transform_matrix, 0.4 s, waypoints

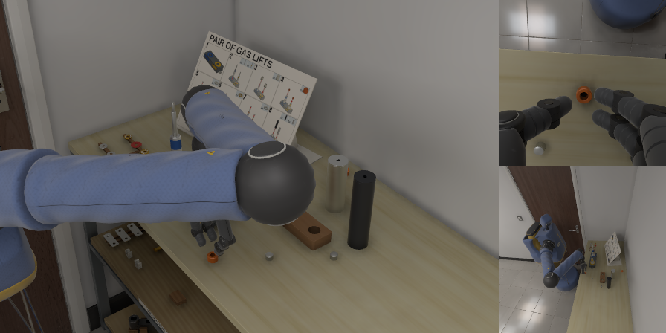R 518 -313 57, 0 1 -100, 5 100 1, 26, tips 0 -25 176, 15 24 178, -15 23 178. Base. Camera -179 -1323 1114, 51 64 -57, 78 -62 0
matrix: -0.999 0.050 -0.005 0.518 0.050 0.999 0.014 -0.313 0.005 0.014 -1.000 0.057; gripper: 0.026; thumb: 0.000 -0.025 0.176; index: 0.015 0.024 0.178; middle: -0.015 0.023 0.178
base: 0.000 0.000 0.000

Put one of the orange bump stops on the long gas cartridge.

matrix: -0.999 0.046 -0.002 0.518 0.046 0.999 0.009 -0.313 0.002 0.009 -1.000 0.051; gripper: 0.027; middle: -0.015 0.024 0.178
